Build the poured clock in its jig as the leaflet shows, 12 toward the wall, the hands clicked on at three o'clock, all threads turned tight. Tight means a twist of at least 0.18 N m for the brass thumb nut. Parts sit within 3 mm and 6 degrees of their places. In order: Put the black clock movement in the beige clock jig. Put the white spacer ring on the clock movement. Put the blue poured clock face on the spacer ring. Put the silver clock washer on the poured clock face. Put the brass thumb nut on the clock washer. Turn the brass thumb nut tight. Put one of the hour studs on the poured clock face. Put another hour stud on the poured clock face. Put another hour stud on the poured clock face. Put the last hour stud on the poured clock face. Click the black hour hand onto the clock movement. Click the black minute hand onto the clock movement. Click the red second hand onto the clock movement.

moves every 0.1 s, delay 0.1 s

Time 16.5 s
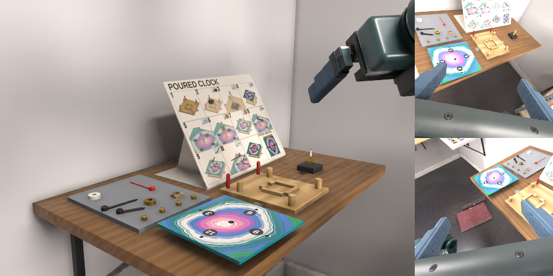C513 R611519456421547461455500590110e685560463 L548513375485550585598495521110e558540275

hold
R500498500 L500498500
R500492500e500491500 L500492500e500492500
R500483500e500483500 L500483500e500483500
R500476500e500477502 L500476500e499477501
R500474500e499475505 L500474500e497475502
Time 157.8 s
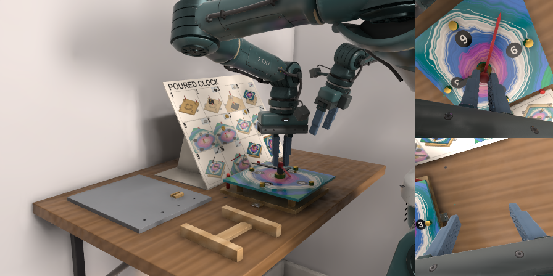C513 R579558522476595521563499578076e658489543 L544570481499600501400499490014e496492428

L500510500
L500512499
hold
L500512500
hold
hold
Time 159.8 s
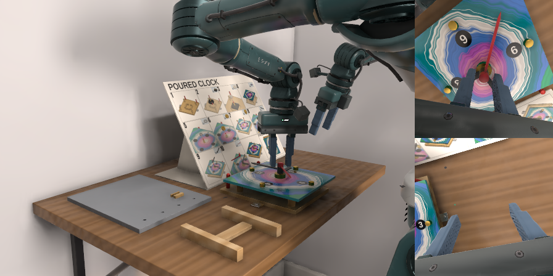C513 R579559522476595521563499578076e658489543 L544570481499600501400499490027e496492428

L497480497500494499500
L492483493502486499500
L488492489503478498500
L486496486504473498500
L486497485504472498500
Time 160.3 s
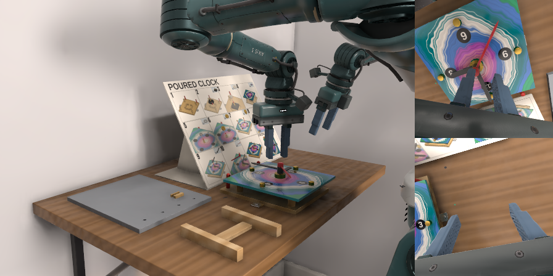C513 R579559522476595520563499578076e658489543 L541564478501600504404502471027e492489422

L486497486504472497500
L485497486505472497500
L485497486504472498500
L485497486504472498500
L485497486504472498500
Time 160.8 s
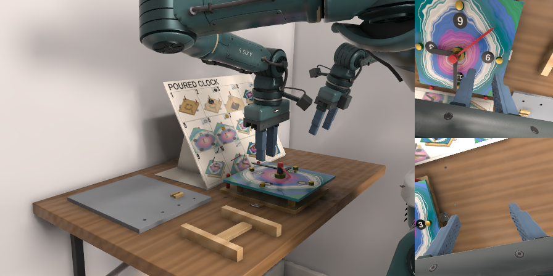C513 R579559522476595521563499578076e658489543 L533562470501599513435511425027e486490408

L485497485504472497500
L484497486504472497500
L484497486504472498500e496500473
L485497486504472498500e497499474
L485497486504472498500
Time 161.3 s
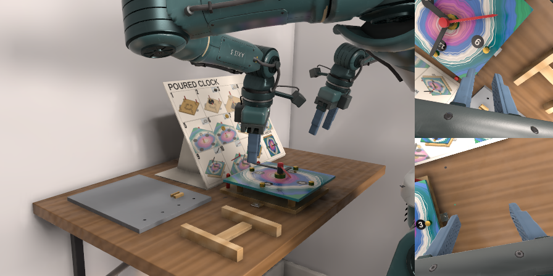C513 R579559522476595521563499578076e658489543 L525560463497598520475519405027e483491392

L484497485504472498500
L483497485504472498500
L484497485505472497500
L484497485505472497500
L484497485504472498500
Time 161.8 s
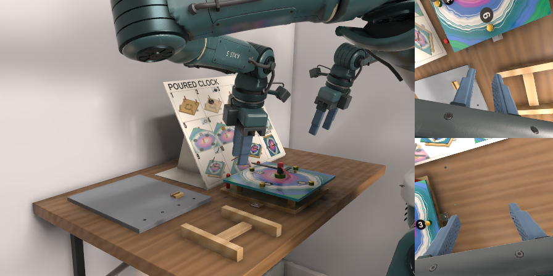C513 R579559522476595520563499578076e658489543 L516559454489596526531528409027e483492378

L484497485504472498500
L484497485504472498500
L485497485504473498500
L486497487503476498500
L489498489503481498500e503496488
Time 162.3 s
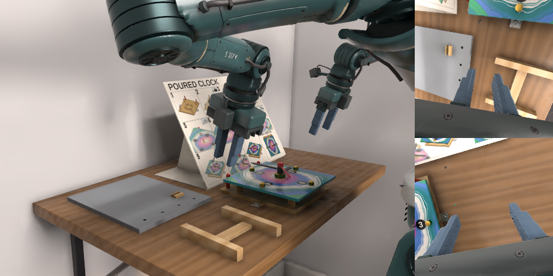C513 R579559522476595521563499578076e658489543 L509557447481595526569532434027e485493367

L492502493502487499500
L496506496501492499500
L498506498
hold
hold
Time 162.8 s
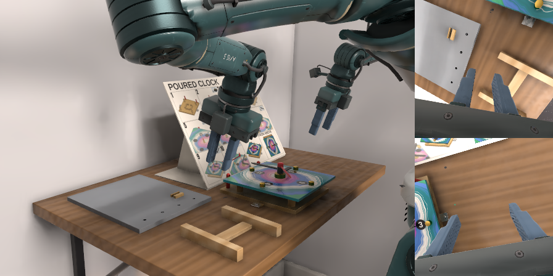C513 R579559522476595521563499578076e658489543 L505558444478594524582532452027e486493363

hold
hold
hold
hold
hold
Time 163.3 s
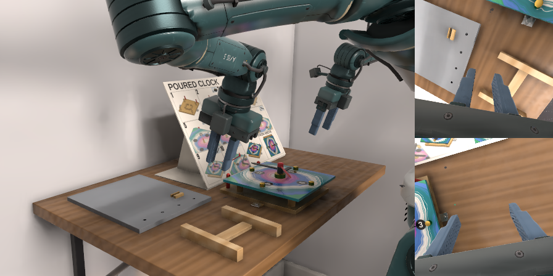C513 R579559522476595521563499578076e658489543 L505558443478594524582532452027e486493363

hold
hold
hold
hold
hold
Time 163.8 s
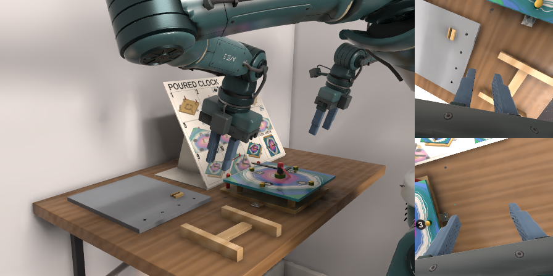C513 R579559522476595521563499578076e658489543 L505558443478594524582532452027e486493363

done
